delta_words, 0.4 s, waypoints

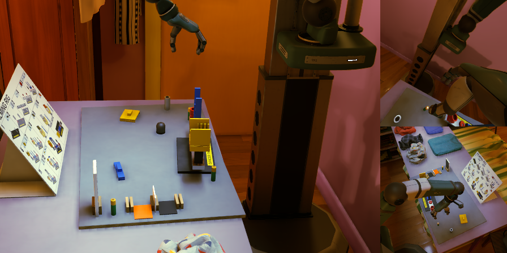R 9 623 1764, -2 99 14, 100 2 0, 67, tips 15 6 124, 24 88 125, 7 88 125. Base. Camera 885, 2 46 89, 100 -4 0

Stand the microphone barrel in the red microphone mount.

R left 7 down 21 away 6 tipaway 8 cw 16 tipleft 11 close 24t500511500i500490500m500491500 B500500500
